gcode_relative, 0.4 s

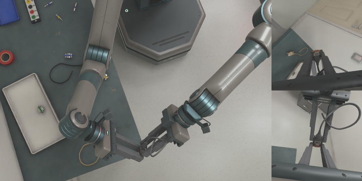R 735 -428 179, 60 58 -55, 75 -17 64, 30. L 726 -399 197, 29 -79 -53, 75 -16 65, 33. Camera 667 -414 1161, -14 5 -99, 34 94 0

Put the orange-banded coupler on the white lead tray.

T1 G91 G1 X1.9 Y-1.4 Z-2.1 A-0.4 B0.3 C-0.4 S0.0
T2 G91 G1 X-3.6 Y3.0 Z5.0 A-0.2 B-0.1 C-0.3 S0.0
